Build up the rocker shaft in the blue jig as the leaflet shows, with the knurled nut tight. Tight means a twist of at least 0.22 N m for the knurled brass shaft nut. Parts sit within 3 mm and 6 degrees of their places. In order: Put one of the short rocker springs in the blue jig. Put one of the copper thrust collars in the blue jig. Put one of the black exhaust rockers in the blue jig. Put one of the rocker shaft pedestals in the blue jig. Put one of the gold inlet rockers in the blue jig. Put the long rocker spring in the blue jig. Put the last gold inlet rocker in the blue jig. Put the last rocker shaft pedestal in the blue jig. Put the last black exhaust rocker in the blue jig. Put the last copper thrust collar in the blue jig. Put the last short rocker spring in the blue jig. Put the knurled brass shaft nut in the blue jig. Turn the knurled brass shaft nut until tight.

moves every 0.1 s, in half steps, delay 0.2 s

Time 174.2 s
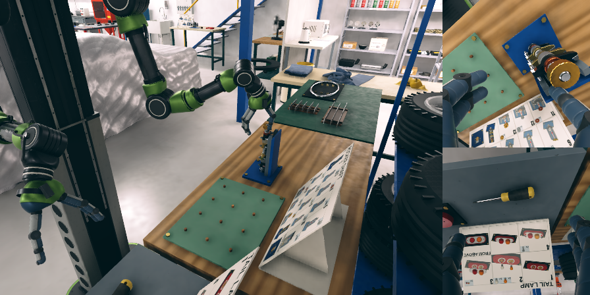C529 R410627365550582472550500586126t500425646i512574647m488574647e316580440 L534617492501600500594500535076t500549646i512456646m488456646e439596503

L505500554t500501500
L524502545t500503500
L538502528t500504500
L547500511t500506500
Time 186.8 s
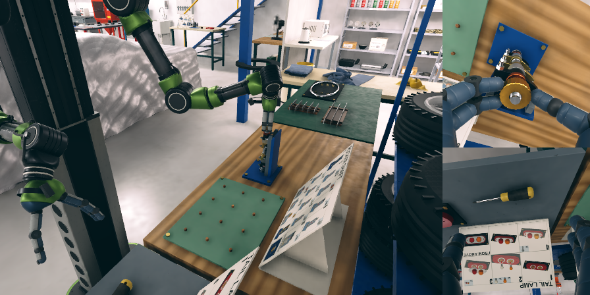C529 R410627365550582472550500587126t500425646i512574647m488574647e316581439 L546622502500600500517500598028t500523630i512478631m488478631e460588500

L497498500500576500500t500492496i500505497m500505498
L499498501500588500500t500483491i500510494m500508495
L499498501501592499500t500480487i500514492m500512493
L497498500500594497500t500481488i500514493m500513493
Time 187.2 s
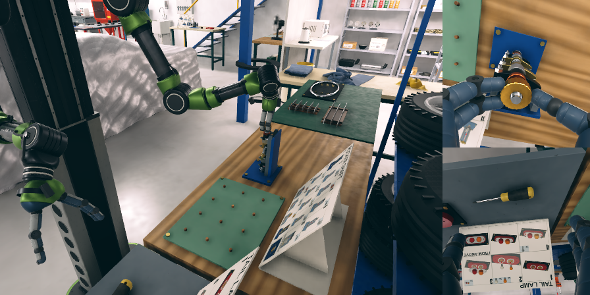C529 R409627365550582472550500587126t500425646i512574647m488574647e316581440 L546622502499600500541500591026t500523630i512480631m488480631e458589500

L497496500500594497500t500482489
L497496500500594497500t500484491i500514494m500513494
L497496500500594497500t500483491
L497496500500588497500t500482490i500515493m500514493
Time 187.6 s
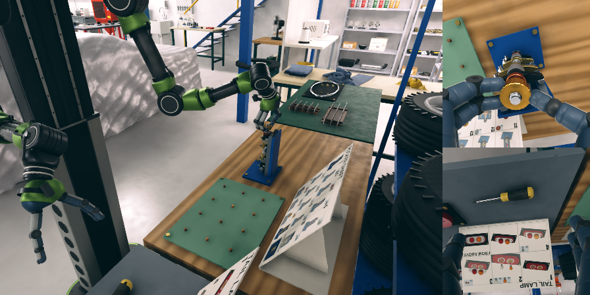C529 R410627365550582472550500587126t500425646i512574647m488574647e316581440 L546622502499600499580501560025t500521628i512479630m488480630e451592503

L499496501500564494500
L499496501500538494500
hold
L499496501500506497500
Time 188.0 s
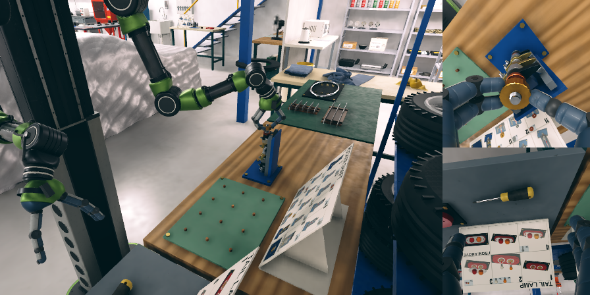C529 R410627365550582472550500587126t500425646i512574647m488574647e316581440 L546622502499600500598501521025t500521628i512479630m488480630e448593505

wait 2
Lt500486493i500512495m500511495
Lt500495498i500504499m500504499
Lt500501500i500499500m500499500
Lt500502500i500498500m500498500
Lt500503500i500497500m500496500
